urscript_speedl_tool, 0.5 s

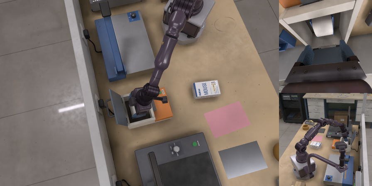R -26 928 220, -34 93 -9, 25 0 -97, 76. Camera 1879, -1 96 29, 100 1 0

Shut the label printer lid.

speedl(in_tool([-0.130, 0.000, -0.145, 0.00, -0.61, -0.01]), a=5)
rq_move(0)
